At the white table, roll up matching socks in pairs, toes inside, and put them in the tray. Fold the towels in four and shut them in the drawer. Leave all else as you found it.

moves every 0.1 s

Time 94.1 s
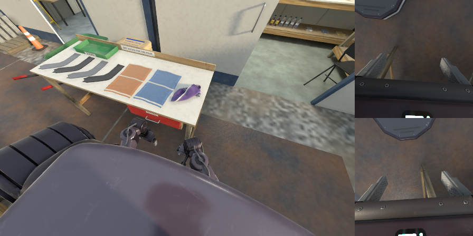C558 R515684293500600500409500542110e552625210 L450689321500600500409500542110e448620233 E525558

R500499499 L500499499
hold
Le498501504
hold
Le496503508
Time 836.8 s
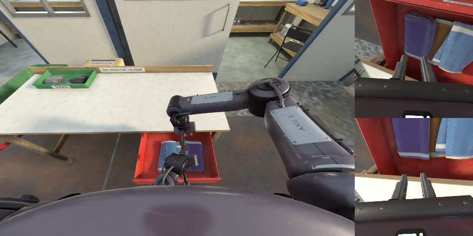C555 R515660332524595517403525500026e562561308 L515660295532589533406534500026e428624223 E500554

Le527500481
R502498498 L498500498501500501474e523499481
R506496497500500501500 L496501493502500500500e508497485
R512493496501500503500e516487499 L493501488504499500500e492495485
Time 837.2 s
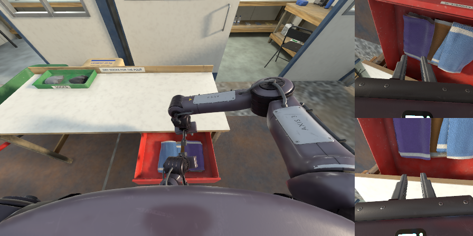C555 R517659331523596517403523500026e563560308 L514661293532588535406534500026e436623215 E500554

R519489493500500504500e526481497 L489501482506498499500e482492481
R524486491500500505500e535484494 L486502477506497498500e476488476
R526485490500500505500 L485503474507497498500e473485475
R527485491500500505500 L485503475507498499500
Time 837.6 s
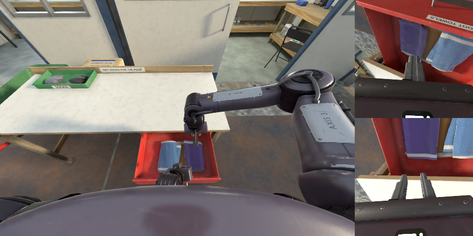C555 R527653328516597518401516500026e578553306 L508662284533583545407536500000e425618205 E500554

R526486491500501505500 L485503475507498499500
R526486491500501505500 L484504476507497498500
R526486491500500505500 L484506477507497498500
R526488489500500504500 L485509478507497498500
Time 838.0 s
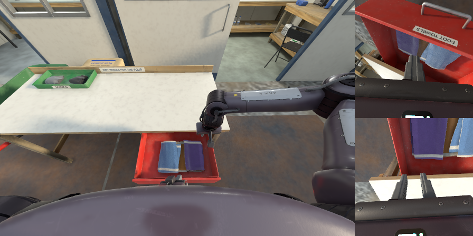C555 R539647324508598518400508500026e596549297 L501664274533577555408539500000e413610198 E500554

R526490488500500504500 L485514481507497498500
R525492487499500504500e531495473 L485517484507498499500
R525493487499500504500e530500471 L485518485506498499500
R525493488500500503500 L485519486505497499500
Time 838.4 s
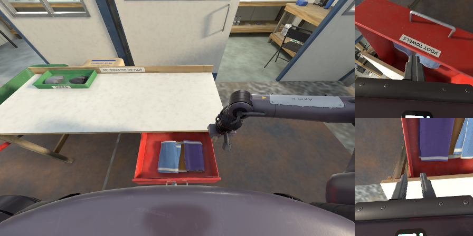C555 R550644319502598517400502501026e610548284 L494672267532571563409541501000e405604196 E500554

R524494487500500503500 L487520488505498499500
R521495488 L490520491504499499500
R518497489 L494522496
R517499490500500500500 L497523500501499500500
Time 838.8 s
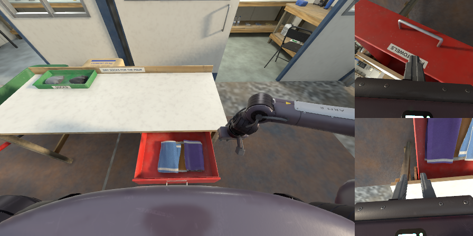C555 R559642314500598517400500500026e620549272 L491681264532567567409542501000e404603197 E500554

R516500491 L499522501
R514499491 L500520501
R510499493 L500515500
R506499496 L499509499
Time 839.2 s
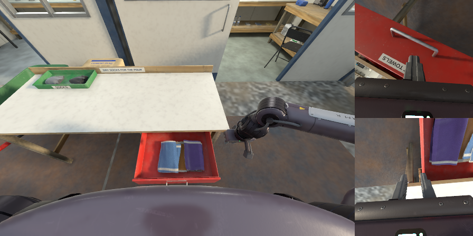C555 R565642311500598517400500500026e623550263 L491689265531567567409542500000e407606198 E500554

R502499498 L499504500
hold
hold
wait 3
R498499499 L498499499
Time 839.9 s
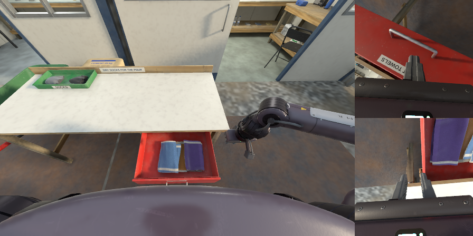C555 R565642311500598517400500500026e624550262 L491690265531567567409542500000e407606198 E500554

L498499500
hold
hold
hold
L499500500
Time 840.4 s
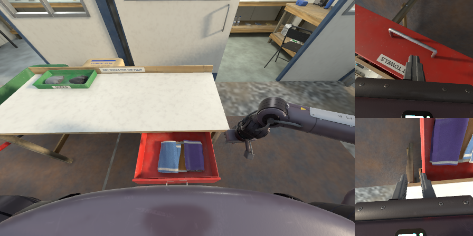C555 R565642311500598517400500500026e624550262 L490690265531567567409542500000e407606198 E500554

L499500502
L499500504
L500499506
L500499508
